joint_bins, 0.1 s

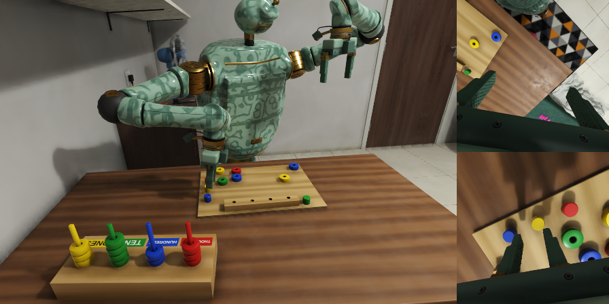R joints 86 73 -89 134 -139 110 154, 344 -316 54, -7 -11 -99, -80 61 -2, 32. L joints 131 43 -84 118 -105 128 -147, 381 167 326, 0 0 -100, 0 100 0, 110. Torso joints 216. Camera 996 -588 477, -81 42 -42, 48 87 -5

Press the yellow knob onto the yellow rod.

127 129 128 130 127 128 129 74 128 128 128 128 128 128 128 255 128
